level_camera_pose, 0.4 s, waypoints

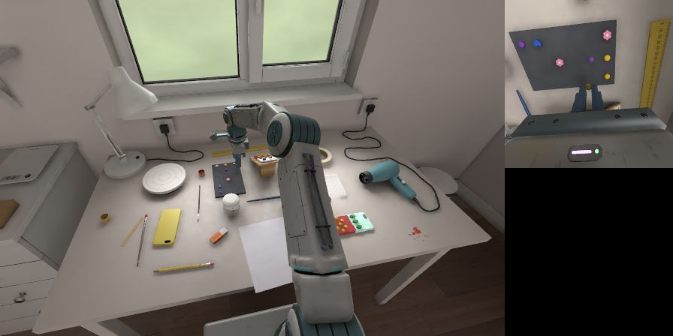R -59 622 711, 0 100 0, -19 0 98, 10. Base. Head -11 42. Camera 1421, 0 67 74, 100 0 0
R485655428500600500481500598010 B500500500 E500500

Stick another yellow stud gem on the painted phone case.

R502636416500600500481500598005
